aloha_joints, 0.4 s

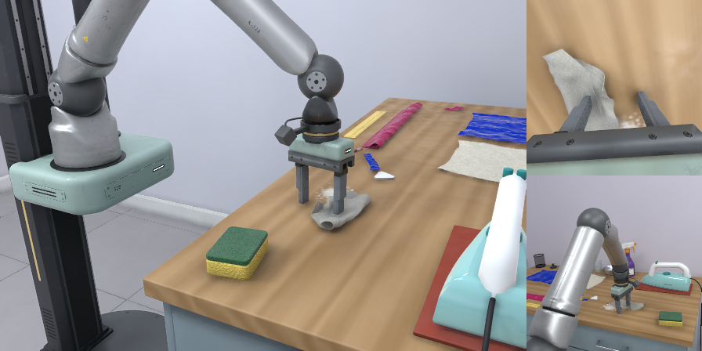R joints 6 39 13 95 -12 46 -65, 597 28 13, 2 0 -100, -97 24 -2, 67. Torso joints 432. Camera 898 -727 379, -45 82 -36, 88 48 -2
[0.106, 0.683, 0.221, 1.658, -0.201, 0.800, -1.126, 0.61, 0.432]

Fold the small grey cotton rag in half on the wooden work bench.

[0.110, 0.718, 0.220, 1.595, -0.202, 0.831, -1.139, 0.87, 0.432]
